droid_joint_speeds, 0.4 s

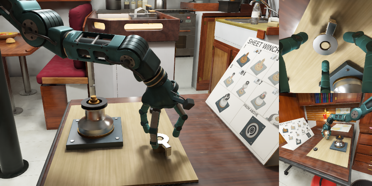R joints 18 45 42 26 -55 138, 649 -146 58, 0 0 -100, -96 -26 0, 76, tips 0 -46 152, 40 23 152, -41 23 153. Torso joints 698. Base. Camera 630 -761 417, -5 93 -36, 100 6 -1

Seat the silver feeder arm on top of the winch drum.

[0.00, 0.03, -0.14, 0.04, 0.10, -0.06, 0.58, 0.000, 0.015, 0.000, -0.011, -0.005, 0.000, 0.014, -0.008, 0.000, 0.000, 0.000, 0.000, 0.000]
